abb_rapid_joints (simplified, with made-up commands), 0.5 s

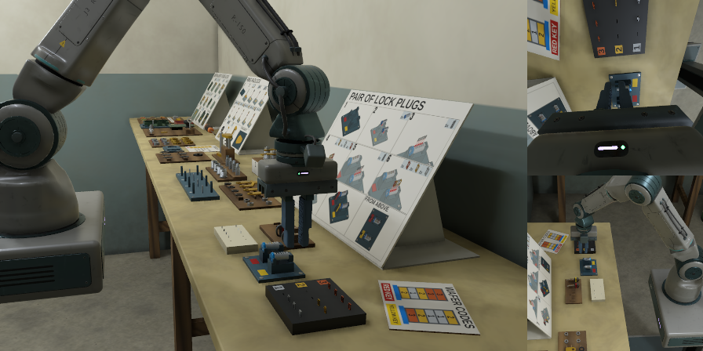R joints 4 31 -33 112 25 44 37, 460 -233 66, 0 1 -100, -100 -1 0, 12. Torso joints 502. Camera 205 -948 331, 27 94 -22, 96 -27 0
MoveAbsJ [4.1,31.3,-33.2,112.4,25.3,43.7,37.3], v10, fine, tool0;
g_MoveTo 12.4;
Set_torso [502.5];

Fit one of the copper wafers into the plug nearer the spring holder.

MoveAbsJ [14.4,39.9,-31.3,99.3,27.1,48.6,31.4], v200, fine, tool0;
